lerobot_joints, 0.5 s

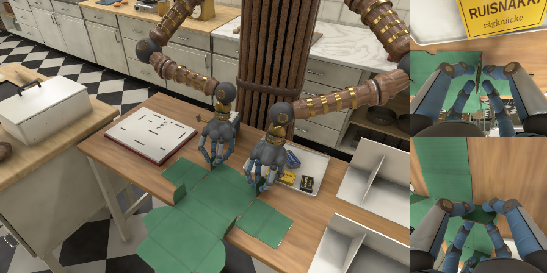R joints 39 56 -111 110 32 -84 -39, 581 -49 49, 31 -4 -95, -48 85 -19, 30, tips 0 -25 179, 25 -1 179, 0 25 179, -25 0 179. L joints 49 69 -118 108 43 -63 16, 637 159 50, 30 -8 -95, -48 85 -22, 31, tips 0 25 179, 25 0 179, 0 -25 179, -24 0 179. Torso joints 518. Base. Camera 1333 276 863, -69 -33 -65, -41 91 -3
{"right_j1.pos": 38.7, "right_j2.pos": 55.6, "right_j3.pos": -111.1, "right_j4.pos": 110.2, "right_j5.pos": 32.1, "right_j6.pos": -84.4, "right_j7.pos": -39.5, "right_grip.pos": 15, "right_thumb_x.pos": 0.0, "right_thumb_y.pos": -24.6, "right_thumb_z.pos": 179.1, "right_index_x.pos": 24.9, "right_index_y.pos": -0.5, "right_index_z.pos": 178.8, "right_middle_x.pos": 0.1, "right_middle_y.pos": 24.7, "right_middle_z.pos": 179.1, "right_ring_x.pos": -24.6, "right_ring_y.pos": -0.2, "right_ring_z.pos": 179.0, "left_j1.pos": 49.3, "left_j2.pos": 68.9, "left_j3.pos": -118.0, "left_j4.pos": 108.1, "left_j5.pos": 43.3, "left_j6.pos": -62.6, "left_j7.pos": 16.1, "left_grip.pos": 16, "left_thumb_x.pos": 0.0, "left_thumb_y.pos": 25.3, "left_thumb_z.pos": 179.1, "left_index_x.pos": 25.1, "left_index_y.pos": 0.4, "left_index_z.pos": 179.3, "left_middle_x.pos": 0.0, "left_middle_y.pos": -24.9, "left_middle_z.pos": 178.7, "left_ring_x.pos": -24.4, "left_ring_y.pos": 0.4, "left_ring_z.pos": 178.8, "t1.pos": 517.9, "forward.pos": 0.0, "left.pos": 0.0, "turn_left.pos": 0.0}

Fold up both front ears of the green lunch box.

{"right_j1.pos": 38.7, "right_j2.pos": 55.1, "right_j3.pos": -111.7, "right_j4.pos": 109.2, "right_j5.pos": 31.4, "right_j6.pos": -83.3, "right_j7.pos": -39.6, "right_grip.pos": 12, "right_thumb_x.pos": 0.0, "right_thumb_y.pos": -20.1, "right_thumb_z.pos": 179.1, "right_index_x.pos": 20.9, "right_index_y.pos": 0.5, "right_index_z.pos": 178.8, "right_middle_x.pos": 0.1, "right_middle_y.pos": 20.2, "right_middle_z.pos": 179.1, "right_ring_x.pos": -20.6, "right_ring_y.pos": -0.2, "right_ring_z.pos": 179.0, "left_j1.pos": 49.3, "left_j2.pos": 68.3, "left_j3.pos": -118.6, "left_j4.pos": 107.2, "left_j5.pos": 42.5, "left_j6.pos": -61.7, "left_j7.pos": 16.0, "left_grip.pos": 12, "left_thumb_x.pos": 0.0, "left_thumb_y.pos": 20.8, "left_thumb_z.pos": 179.1, "left_index_x.pos": 20.1, "left_index_y.pos": 0.4, "left_index_z.pos": 179.3, "left_middle_x.pos": 0.0, "left_middle_y.pos": -20.9, "left_middle_z.pos": 178.7, "left_ring_x.pos": -20.4, "left_ring_y.pos": 0.3, "left_ring_z.pos": 178.8, "t1.pos": 518.2, "forward.pos": 0.1, "left.pos": 0.0, "turn_left.pos": 0.0}
